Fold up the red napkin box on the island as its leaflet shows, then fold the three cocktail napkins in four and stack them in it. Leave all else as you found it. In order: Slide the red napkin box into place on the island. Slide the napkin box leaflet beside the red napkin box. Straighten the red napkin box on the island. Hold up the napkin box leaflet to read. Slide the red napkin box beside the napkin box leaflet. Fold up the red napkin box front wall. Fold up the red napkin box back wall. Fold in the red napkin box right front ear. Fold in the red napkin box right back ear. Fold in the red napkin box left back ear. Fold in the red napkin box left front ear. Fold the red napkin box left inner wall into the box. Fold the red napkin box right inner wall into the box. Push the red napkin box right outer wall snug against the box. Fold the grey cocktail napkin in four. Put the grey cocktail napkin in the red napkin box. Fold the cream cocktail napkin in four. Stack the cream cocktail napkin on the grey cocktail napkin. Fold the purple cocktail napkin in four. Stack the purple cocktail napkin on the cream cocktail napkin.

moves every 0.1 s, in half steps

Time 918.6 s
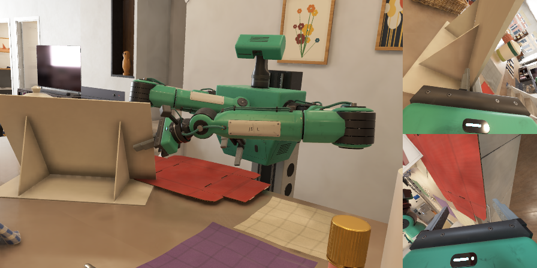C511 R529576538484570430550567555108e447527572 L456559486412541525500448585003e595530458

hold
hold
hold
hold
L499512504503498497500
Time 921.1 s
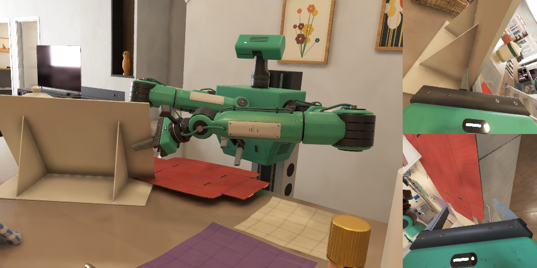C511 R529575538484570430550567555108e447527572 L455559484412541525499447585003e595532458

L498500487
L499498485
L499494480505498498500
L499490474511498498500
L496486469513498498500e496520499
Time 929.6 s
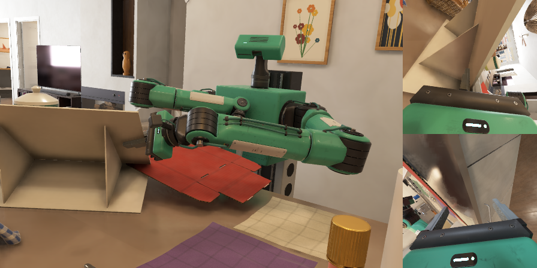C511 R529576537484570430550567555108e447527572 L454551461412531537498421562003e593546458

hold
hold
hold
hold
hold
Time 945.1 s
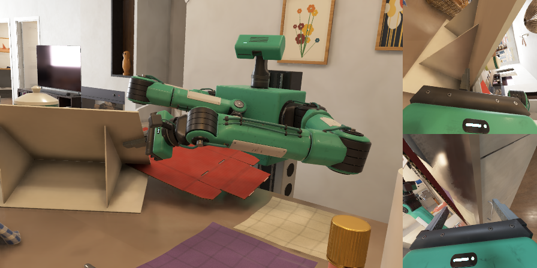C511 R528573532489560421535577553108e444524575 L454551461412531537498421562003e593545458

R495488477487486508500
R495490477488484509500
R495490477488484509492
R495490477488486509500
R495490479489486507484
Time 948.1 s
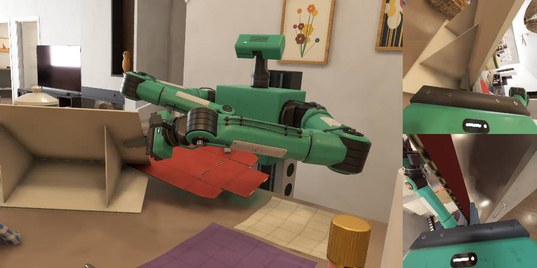C511 R525569517503543410512590543003e437521584 L454551461413531537498422562003e593545458

hold
hold
hold
hold
L497496501
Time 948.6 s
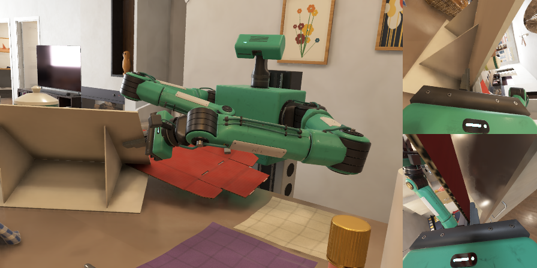C511 R525568517503542409512590542003e436522585 L454551461413531537498421562003e593546458

hold
hold
hold
L497496501
hold
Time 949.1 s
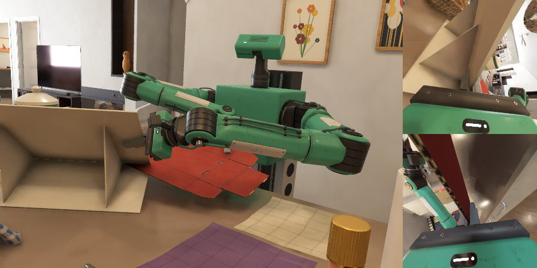C511 R525568517502542409512590542003e437521585 L454551461413531538499421562003e592546458

hold
L497496501
hold
hold
R502500505501500498500
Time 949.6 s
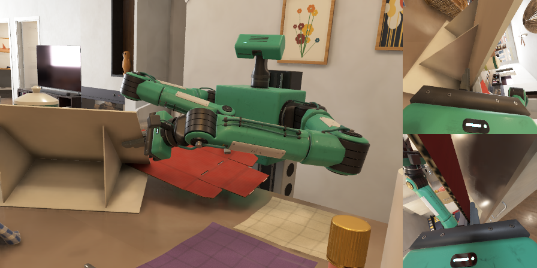C511 R525568517503542409512590542003e436522585 L454551461412531538499421562003e592546458

hold
hold
hold
hold
hold
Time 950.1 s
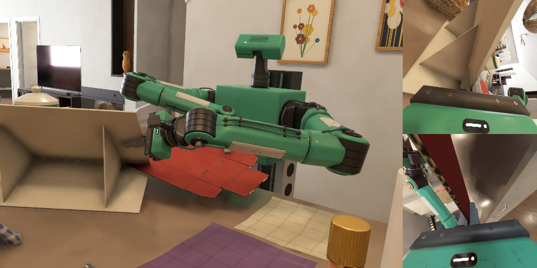C511 R525568517503541409512590541003e436522584 L454551461413531538499421561003e592546458

hold
hold
hold
hold
L497498501
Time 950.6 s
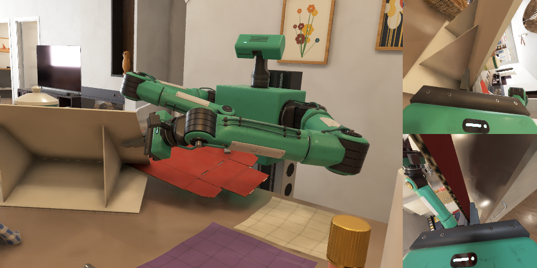C511 R525568517503542409512590542003e436522584 L454551461413530538499421562003e592546458

hold
L498498499
L498498499501500498500
hold
hold
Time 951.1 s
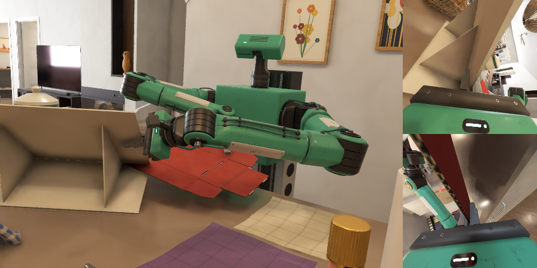C511 R525569517502543410512590542003e437521584 L453551460413531538500421562003e591546458

hold
L497498503
hold
L497498501
R501500504 L497498501501498498500
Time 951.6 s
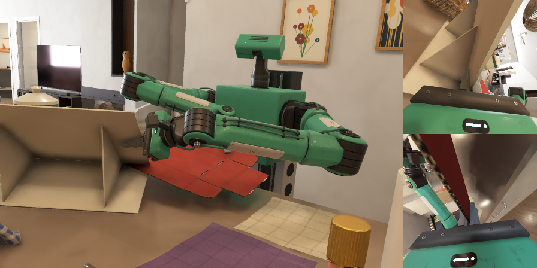C511 R525569517503543410512590543003e436522585 L453551460413531539500421562003e591546458

hold
L497498501
L498498499
hold
L498498499
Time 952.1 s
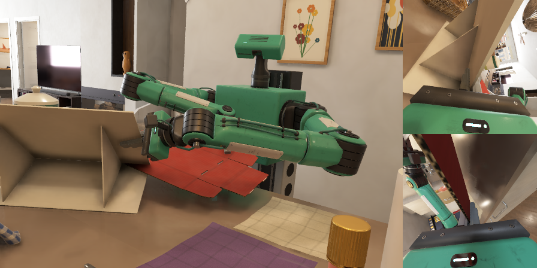C511 R525569517502542409512590542003e437522584 L453551460413531539500421562003e590547458

L497498501501498498500
L497498501
L497498501501498498500
hold
L499498502
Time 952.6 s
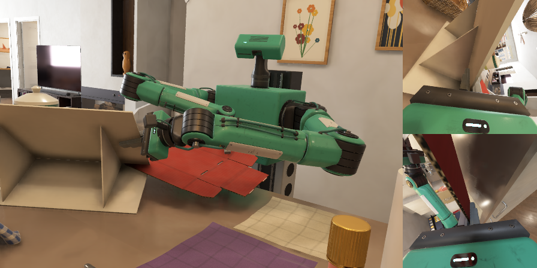C511 R525568517503542409512590542003e436522584 L452551460413530539500421562003e590547458

hold
hold
hold
hold
hold
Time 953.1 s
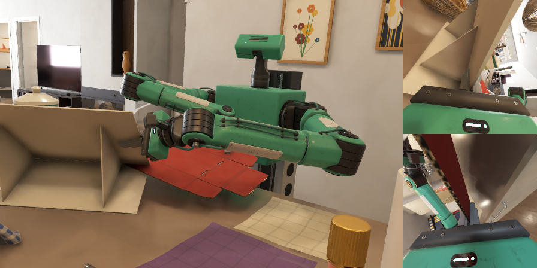C511 R525568517503542409512590542003e437522585 L452551460413530539501421562003e590547458

hold
hold
hold
hold
L499498502
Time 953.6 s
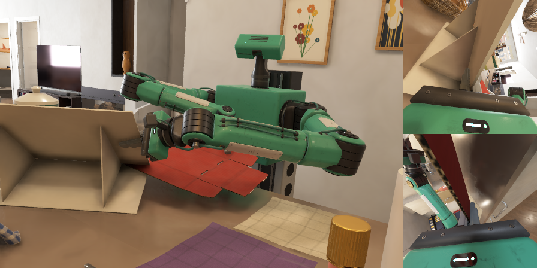C511 R525568517503541409512590541003e436522584 L452551460413530539500422562003e590547458

L497498501
L497498501501500498500
hold
hold
L497498503
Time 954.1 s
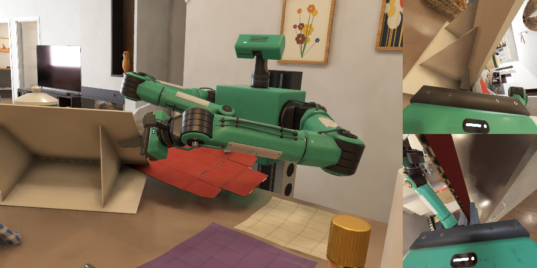C511 R525568517502542409512590542003e437521584 L452551460414531540501422562003e589547458

hold
hold
L497496501
hold
hold
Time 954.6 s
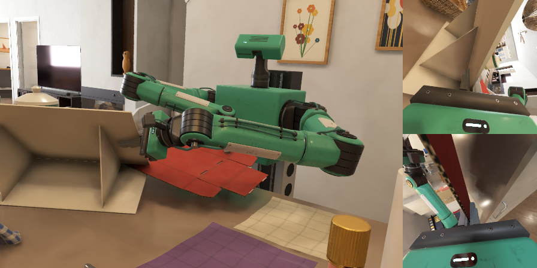C511 R525568517503541409513590541003e436522585 L452551459413530540501421562003e589547458

L497498503501500498500
hold
hold
L497496501
L497496501
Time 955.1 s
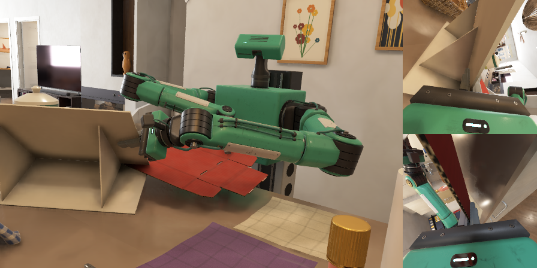C511 R525568517503542409513590542002e436522585 L452550460414530541501421562003e588547458

hold
hold
hold
hold
hold
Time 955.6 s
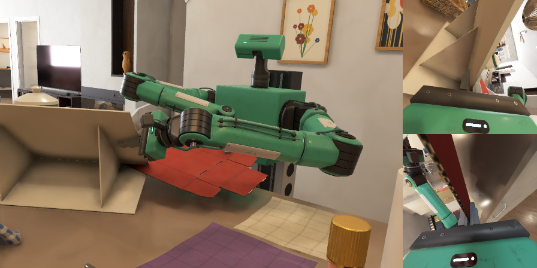C511 R525568517503542409513590542003e436522585 L451551459414530541501421562003e588547458

hold
hold
hold
hold
hold
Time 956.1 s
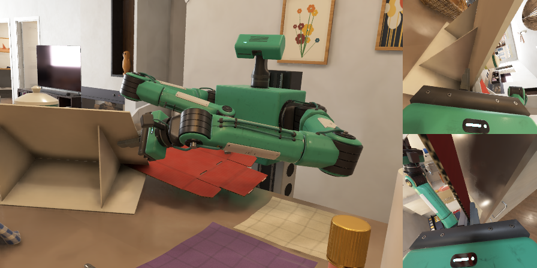C511 R525568517503541409513590541003e436522584 L451550459414530541502421562002e588547458

hold
hold
hold
L497498501
hold
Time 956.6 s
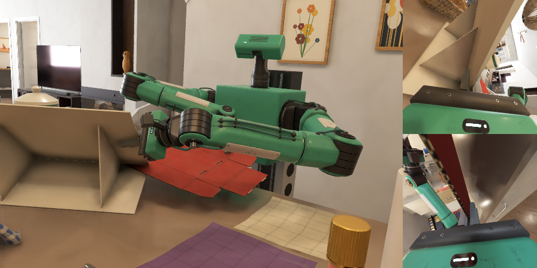C511 R525568517502542409513590542002e437522584 L451550459414530541502422562003e588547458

L497498501
L497498503501500498500
hold
L497498501
hold
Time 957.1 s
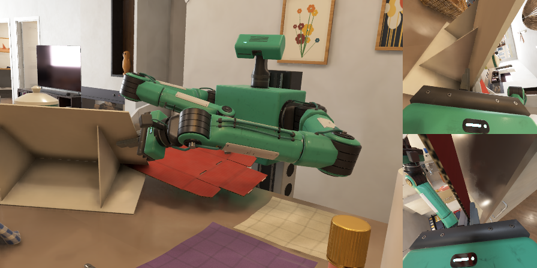C511 R525568517503541409513590541003e436522585 L451550459414530541502421562003e587547458

hold
L497498501
L497498501501500498500
hold
L497498501
